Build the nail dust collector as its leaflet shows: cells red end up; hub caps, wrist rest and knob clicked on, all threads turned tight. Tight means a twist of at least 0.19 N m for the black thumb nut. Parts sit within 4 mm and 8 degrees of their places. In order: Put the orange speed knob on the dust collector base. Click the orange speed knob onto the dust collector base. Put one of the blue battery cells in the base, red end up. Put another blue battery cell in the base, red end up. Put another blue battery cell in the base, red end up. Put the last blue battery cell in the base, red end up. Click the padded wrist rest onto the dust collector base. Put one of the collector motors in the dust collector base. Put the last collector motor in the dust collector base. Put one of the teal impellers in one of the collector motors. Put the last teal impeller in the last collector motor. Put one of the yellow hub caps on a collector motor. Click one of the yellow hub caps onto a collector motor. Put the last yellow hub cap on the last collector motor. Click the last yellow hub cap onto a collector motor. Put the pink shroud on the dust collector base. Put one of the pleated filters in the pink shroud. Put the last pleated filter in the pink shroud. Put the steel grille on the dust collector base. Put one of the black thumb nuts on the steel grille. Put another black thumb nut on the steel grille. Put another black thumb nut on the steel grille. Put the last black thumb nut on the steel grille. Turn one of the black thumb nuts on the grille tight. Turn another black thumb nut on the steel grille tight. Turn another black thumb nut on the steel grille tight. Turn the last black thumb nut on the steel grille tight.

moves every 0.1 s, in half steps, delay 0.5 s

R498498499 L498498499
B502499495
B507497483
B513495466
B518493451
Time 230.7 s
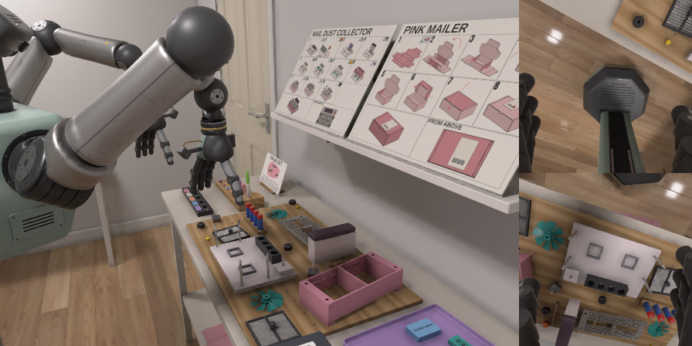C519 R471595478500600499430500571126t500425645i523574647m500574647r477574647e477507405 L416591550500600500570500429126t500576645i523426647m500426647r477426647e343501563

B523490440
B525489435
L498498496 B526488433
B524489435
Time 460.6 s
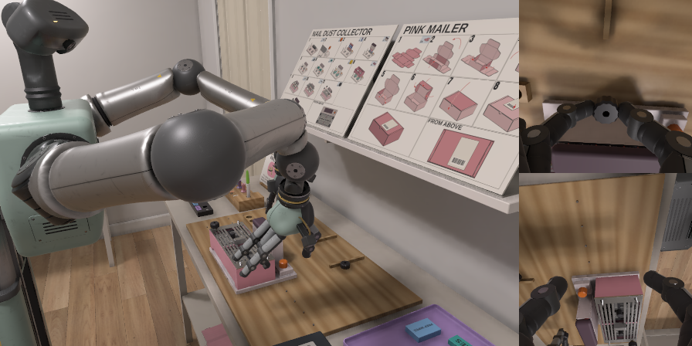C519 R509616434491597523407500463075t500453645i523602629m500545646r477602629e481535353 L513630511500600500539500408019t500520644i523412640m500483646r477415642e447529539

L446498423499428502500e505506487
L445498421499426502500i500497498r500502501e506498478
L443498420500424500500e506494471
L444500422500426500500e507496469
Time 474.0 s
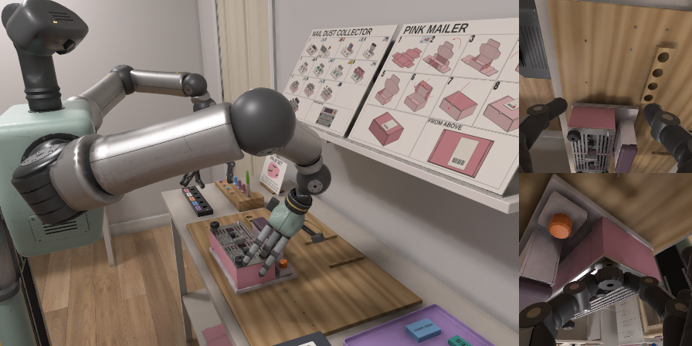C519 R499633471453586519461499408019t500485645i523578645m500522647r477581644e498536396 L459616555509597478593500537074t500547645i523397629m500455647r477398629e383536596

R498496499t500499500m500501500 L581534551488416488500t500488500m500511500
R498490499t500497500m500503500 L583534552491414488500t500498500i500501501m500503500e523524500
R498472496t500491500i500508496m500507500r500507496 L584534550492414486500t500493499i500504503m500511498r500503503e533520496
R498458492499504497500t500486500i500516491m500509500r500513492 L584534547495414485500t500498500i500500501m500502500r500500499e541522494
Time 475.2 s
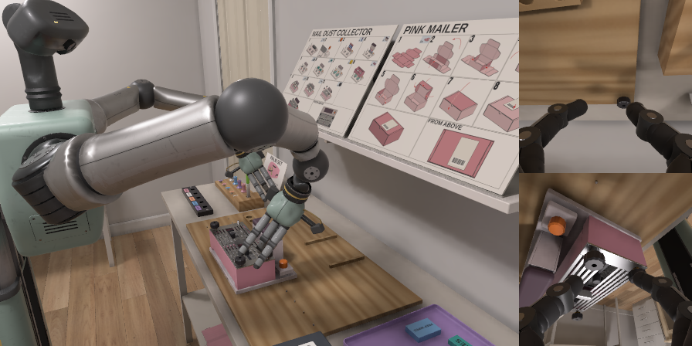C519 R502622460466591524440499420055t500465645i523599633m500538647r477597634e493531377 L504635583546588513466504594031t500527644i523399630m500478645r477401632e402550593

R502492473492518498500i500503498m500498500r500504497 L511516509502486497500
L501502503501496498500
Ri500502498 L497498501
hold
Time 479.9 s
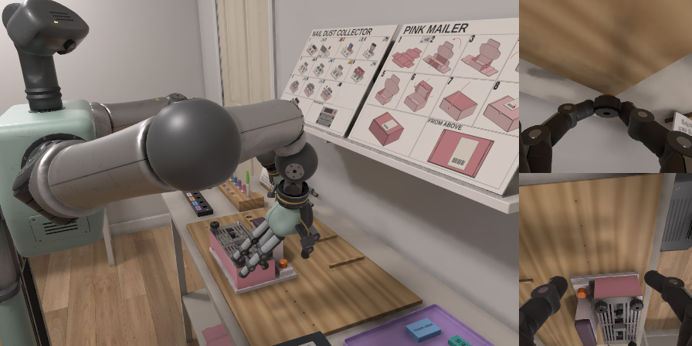C519 R508616434491597523407500463075t500453645i523602629m500546647r477602629e480532353 L522646591539584538426505567020t500521645i523410639m500483646r477411640e425558580

L454482436502572501500t500486495i500501500m500521491r500502501e446484524
L456480437501572503500t500485495e458486517
L454480436501572503500i500502501e461490514
L457480435499572502500i500504502m500521491r500501500e477490507
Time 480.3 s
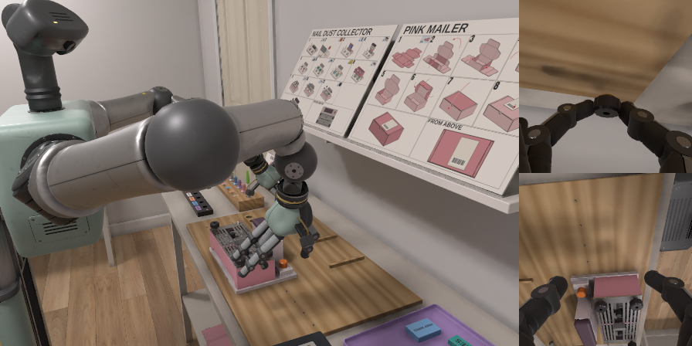C519 R508616434491597523407500463075t500453645i523602629m500546647r477602629e480532353 L513642577553583517466502594019t500521645i523412641m500483646r477416643e409554590

L457480435499572502500e490484501
L457480435501572503500e502482497
L459478436501572503500i500503501r500503501
L460480434498572503500
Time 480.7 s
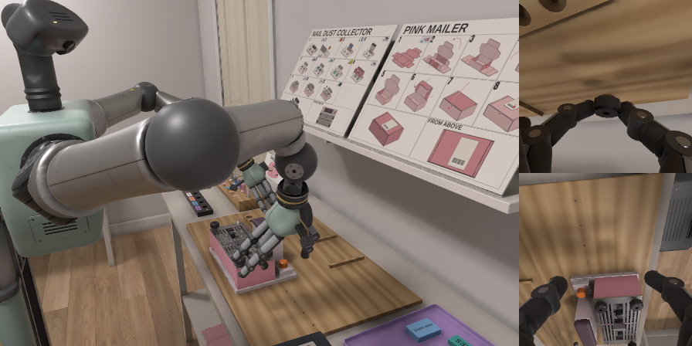C519 R508616434491597522407500463075t500453645i523602629m500546647r477602629e480532353 L503638563554584489519501598019t500520645i523414641m500484646r477418644e398550595

L460480434498572503500i500503501r500503501
L458480433499572502500t500487495i500503501m500520492r500502501
L459480432499572502500t500489496m500517493
L461480433498570503500t500487495m500520492e563462461
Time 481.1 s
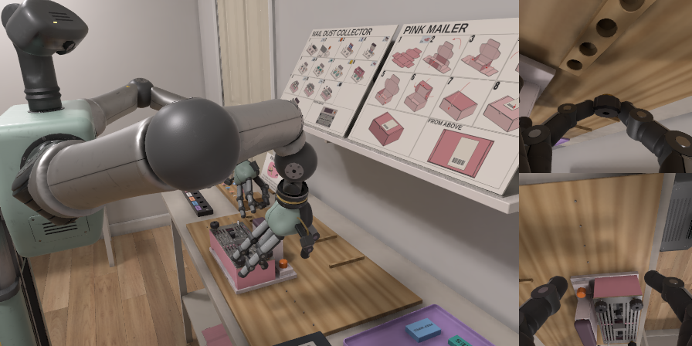C519 R508616434491597522407500463075t500453645i523602629m500546647r477602629e480532353 L494634548539584463567501574019t500520645i523418643m500484646r477419644e397547595

L462480435498568503500t500492497i500501501m500513495
L471488448499554502500t500494498m500510497r500501500
L478500466499536502500
L487504483499520502500
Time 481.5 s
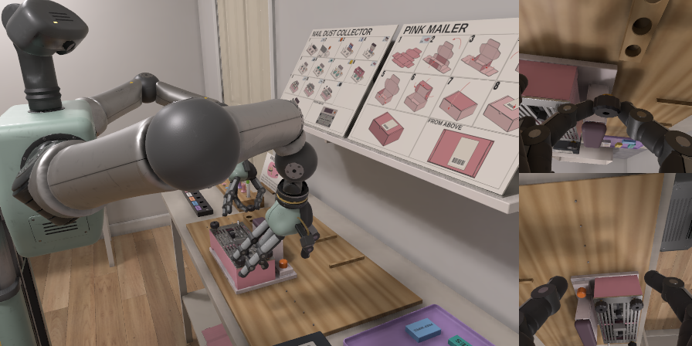C519 R508616434491597522407500463075t500453645i523602629m500546647r477602629e480532353 L485630533513584448596503529019t500520645i523422645m500483646r477422645e405542591

hold
L496500500
L496500500500500500500
hold
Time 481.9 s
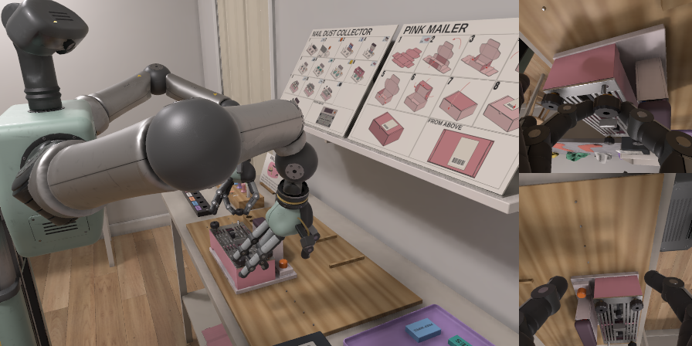C519 R508616434491597522407500463075t500453645i523602629m500546647r477602629e480532353 L478628522490584447599505489020t500520645i523422645m500483646r477423645e415536583

L499500497
L500504496
L499506495
L499506495
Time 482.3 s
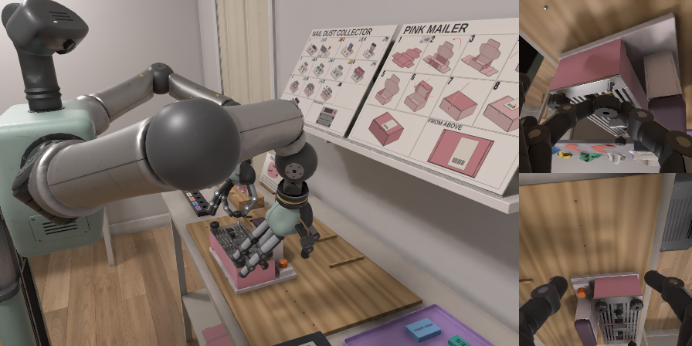C519 R508616434491597522407500463075t500453645i523602629m500546647r477602629e480532353 L477628521488584447599505486020t500520645i523423646m500483646r477423645e417535582

L498504496
L498504499
L497504501
L497504501
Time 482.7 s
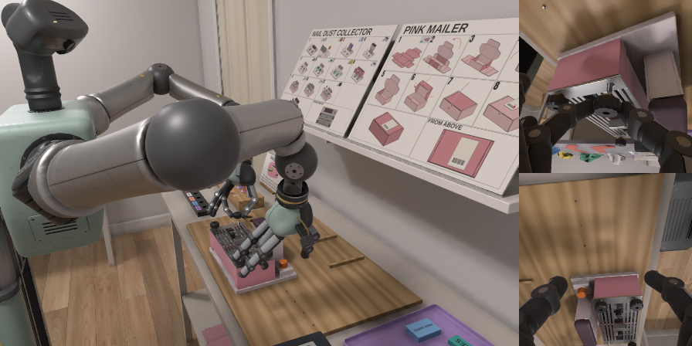C519 R508616434491597522407500463075t500453645i523602629m500546647r477602629e480532353 L477629520488584447599505486020t500520645i523423646m500483646r477423645e417536582

L497506501
L498508499
L498508499
hold
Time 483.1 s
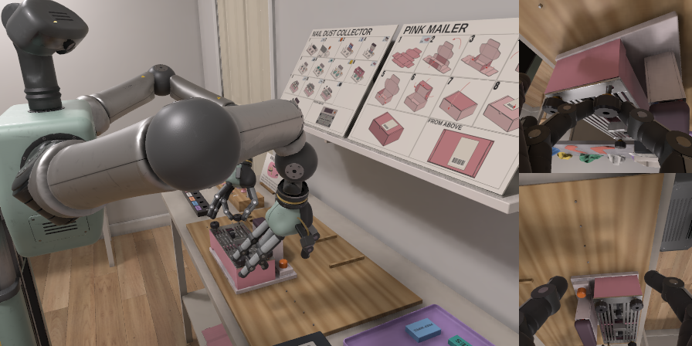C519 R508616434491597522407500463075t500453645i523602629m500546647r477602629e480532353 L478630520488584447599505486020t500520645i523423646m500483646r477423645e418537582

hold
R494502515498480499500 Lt500494498m500509497r500499500
R491506532495454497500t500503500m500496500 L497500501t500498499m500504499
R488508551492428493500t500507500m500493500 Lt500501500m500499500r500501500
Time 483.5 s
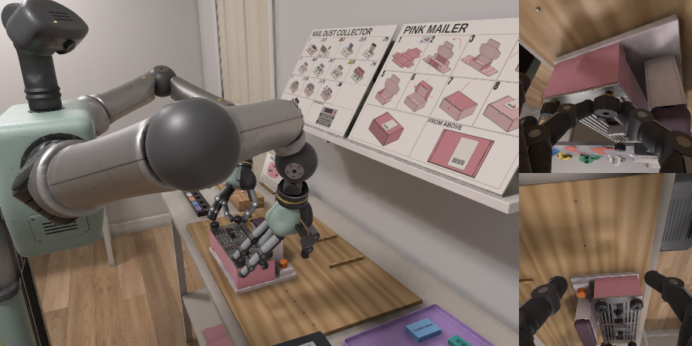C519 R508616434491597522407500463075t500453645i523602629m500546647r477602629e480532353 L478632520488584447599505486019t500520645i523423646m500483646r477423645e418538582

R482512566492408490500t500510500m500490500e541456608 Lr500501500
R479514574491396488500t500511500m500489500 L497496501t500501500m500499500
R478514573492394486500t500511500m500488500 L497488501t500501500m500499500
R476514572498392485500t500511500m500489500 L497474501t500503500i500498499m500497500r500498499
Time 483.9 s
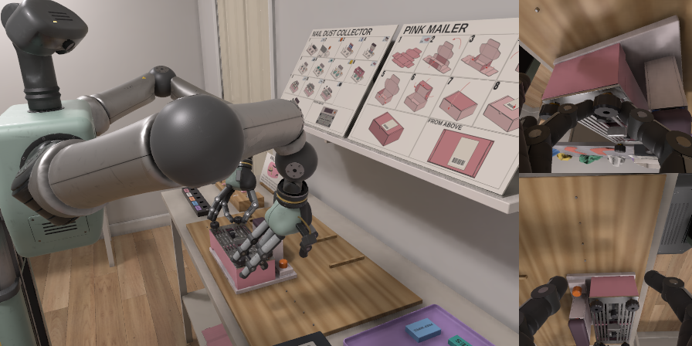C519 R507617437488597519415500448075t500453645i523602629m500546647r477602629e483530358 L478632520488584447599505486020t500521645i523423646m500483646r477422645e418538582

R477514570502394485500t500504499i500499501m500494498r500499500e506474599 L497462498503502499500t500507500i500493496m500492500r500492497
R478514568504394486500t500501500i500501500m500498500r500500499 L498462496509518496500t500507500i500486492m500493500r500487493
R479512562504402486500t500502500m500498500r500501500 L499472497516536493500t500504500i500484491r500483490
R486518543503428490500t500503500i500499500m500496500 L503484495523558488500t500501500i500484490r500484490
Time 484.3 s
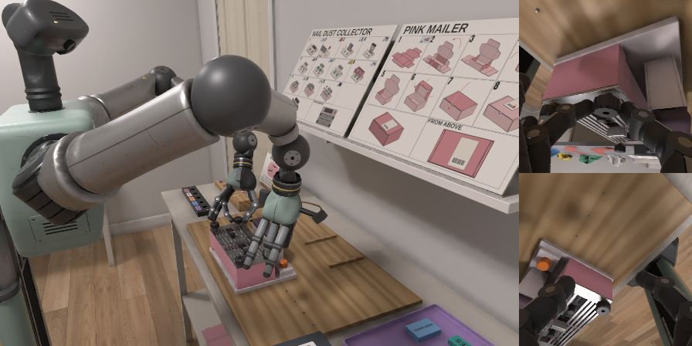C519 R504620452488599503473500404053t500464645i523602629m500534647r477602629e490521383 L478632520488584447599505486023t500522645i523423646m500481647r477423645e418537582

R493522524503458495500t500509498i500497503m500487497r500499501 L502490492532576482500i500488491r500487491e558442414
R498516508504482498500t500502500i500501499m500499500r500500501 L501494491534582474500i500492493r500492494
R497504501503496499500t500501500i500504496 L497496493530584469500r500496496e520456442
Rt500499501i500503497 L492496498526582464500
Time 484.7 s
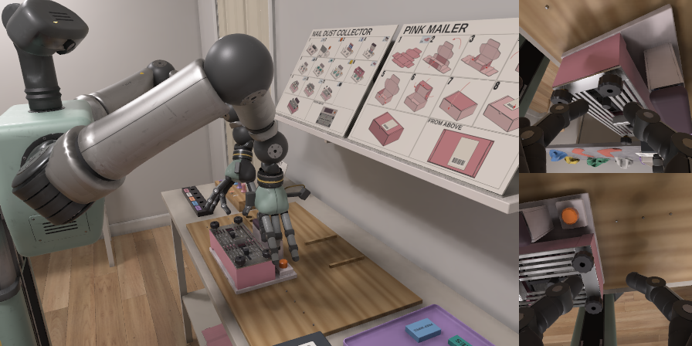C519 R500623467498600499548500412043t500468645i523603629m500528647r477602629e491516401 L477625520484587454596504473036t500528645i523411639m500475647r477412640e420530577

Ri500503497 L494498499519572465500
L496506500511552474500i500499499r500498498
L498516499505530487500
L498512499501510494500
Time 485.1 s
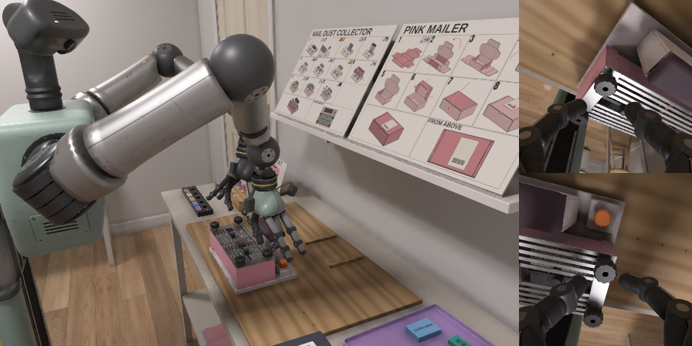C519 R499627470500600500564500423033t500473645i523600631m500523646r477602629e491517405 L478624520483598487565501424036t500528645i523399631m500474647r477401633e428518562

L498504499r500495495
L497498501500500500500
hold
hold
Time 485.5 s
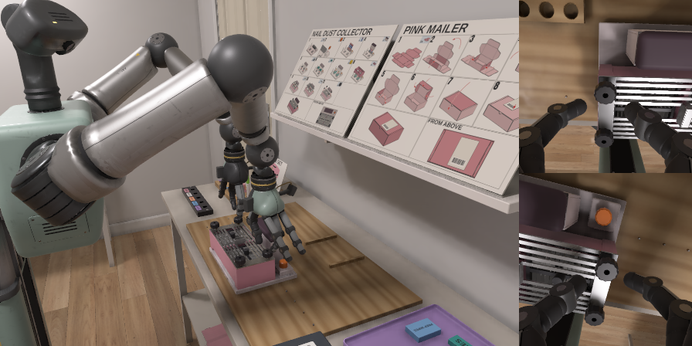C519 R499626470500600500564500423036t500472645i523600631m500526647r477602629e491517405 L477626520499600500530500405036t500528645i523398629m500474647r477403634e427513559

R498502499500482500500t500501500 L498502499500482500500t500499500m500501500
R500508500500462500500 L497508501500460500500
R500512500500440500500e509514505 L497512501500434500500
R500514500500422500500e509514505 L497516501500414500500
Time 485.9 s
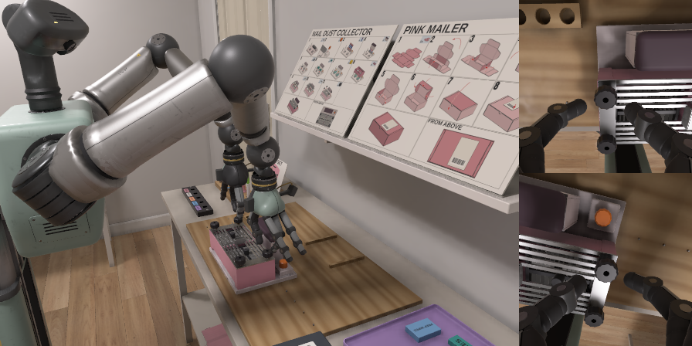C519 R499627470500600500564500423036t500472645i523600631m500526647r477602629e491517405 L477626520500600500529500404036t500528645i523398629m500474647r477402633e427514560

R499516497501414498500 L497518501498406499500
R498516499501414498500 L497516501501408498500
R497512501499432497500 L497512501501428498500
R498508499498452499500 L498508499500448500500
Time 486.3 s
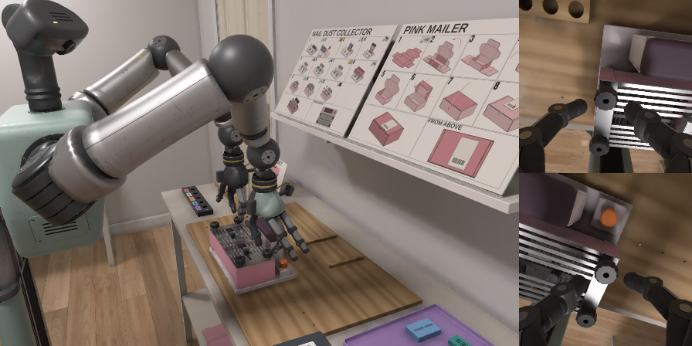C519 R499628470500600500582500443035t500473645i523600631m500526647r477602629e492518405 L477628520500600500555500416035t500527645i523398629m500475647r477402633e427516561

R498504499500474500500 L498504499500472500500
hold
hold
hold
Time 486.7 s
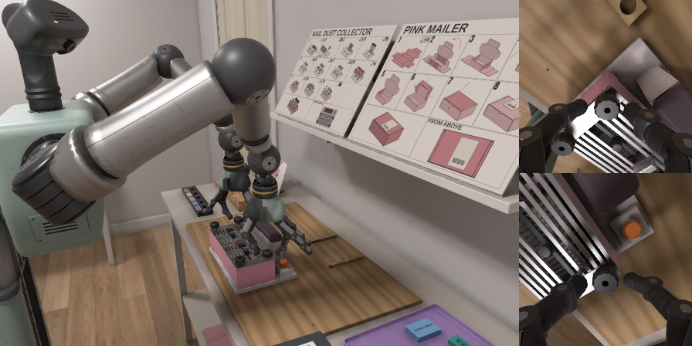C519 R499632470500600500600500499035t500473645i523600631m500526647r477602629e492518407 L477632520500600500594500465035t500527645i523398629m500475647r477402633e429523565

Rt500502500i500502498m500498500 Lt500498500m500502500
Rt500505500m500495500 Lt500495500m500505500
R500498500500502500500t500505500 L498500499500502500500m500505500
Rt500505500i500503497m500495500 Lt500495500m500505500
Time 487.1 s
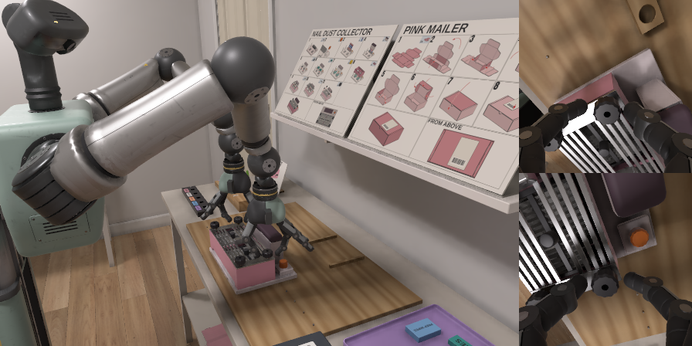C519 R499633470500600500599500510035t500473645i523600631m500526647r477602629e491518408 L477632520500600500597500477035t500527645i523398629m500475647r477402633e429524565

R498498499500502500500t500505500m500495500 L498498499500502500500t500495500m500505500
R498498499500506500500t500501500m500495500 L498498499500506500500t500500499m500505500
R498498499500516500500m500495500 L498498499500516500500t500501500m500505500
R498498499500528500500t500503499m500497499 L498498499500528500500t500497499m500503499
R498498499500550500500t500508498i500502499m500491497r500497503 L498498499500550500500t500492498i500502502m500508496r500497497
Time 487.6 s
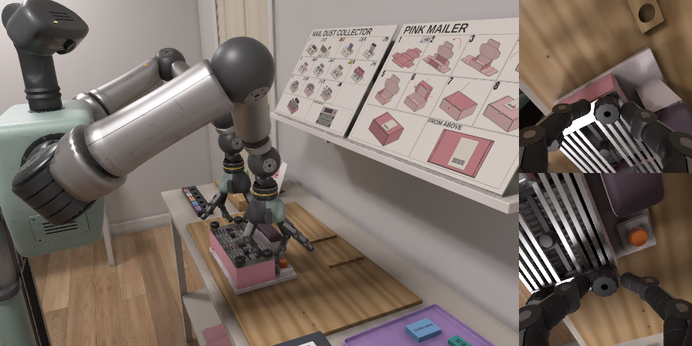C519 R499633470500600500600500509027t500477645i523599632m500521647r477602629e491518408 L477633520500600500597500477026t500523645i523398629m500479647r477402633e429524565

R497500498500574500500t500512496i500498502m500486494r500494505 L498498499500572500500t500488497i500505504m500514494r500501500e500482488
R497498498500592500500t500510497i500494504m500488495r500494505 L498498499500592500500t500488496i500506505m500516493r500504503
R497498498500602500500t500510497i500494505m500486495r500494505e509518493 L497498501500602500500i500506505r500505504
R497498498500606500500t500511496i500494505m500485494r500494505 L497498501500606500500i500506505r500503502e501500498
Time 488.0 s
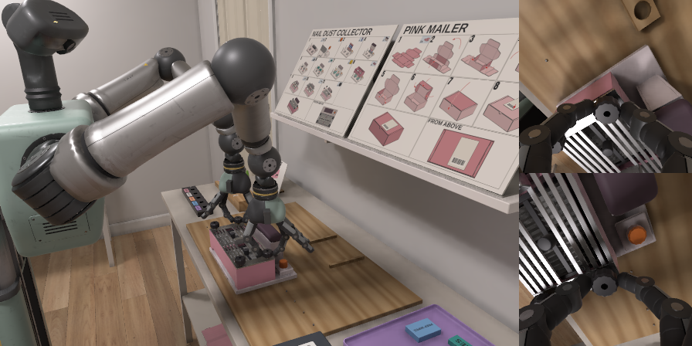C519 R499632470500600500600500498023t500477645i523599632m500518647r477602629e492519407 L477632520500600500594500465023t500523645i523398629m500482647r477402633e429523565

R497498498500606500500i500493504m500484494r500494505 L497498501500608500500i500507505r500502501
R497498501501608503500i500494504r500494505 L497498501500608500500i500507505e503502499
R496498500502606501500i500495503 L497498501501606498500i500507504m500515494r500504502e501500498
R496498500500606500500i500493504r500497502 L497498501501606498500i500507504r500505503
